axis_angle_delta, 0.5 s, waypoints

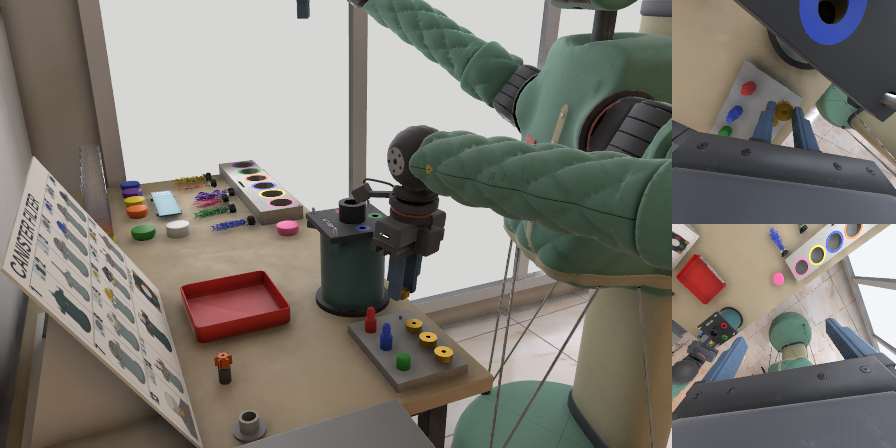R 609 -122 459, 0 0 -100, -9 -100 0, 110. L 494 304 71, 6 -9 -99, -79 -61 0, 24. Base. Camera 674 1056 481, -10 -92 -37, -99 11 -1

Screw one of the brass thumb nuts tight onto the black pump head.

right position: 0.0 0.0 0.0
left position: 1.4 -1.4 11.5; rotation: 0.00 0.00 1.00 48.8; gripper: 1.5
base: 0.0 0.0 0.0
